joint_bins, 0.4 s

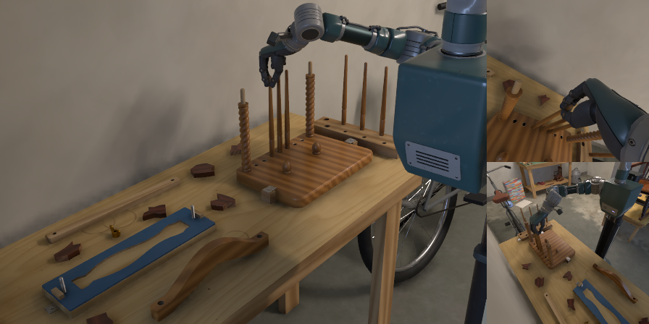R joints 75 42 -63 106 43 -89 60, 620 -126 1061, 13 -2 -99, 99 -10 14, 0, tips 16 39 123, 24 51 125, 6 55 125, -10 40 59, -20 38 54. Torso joints 696. Base. Camera -337 947 1558, 63 -63 -46, -72 -69 -5

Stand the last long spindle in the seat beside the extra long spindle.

128 128 128 128 128 128 128 7 127 119 130 129 132 129 128 134 130 128 128 128 128 128 128 128 128 128 128
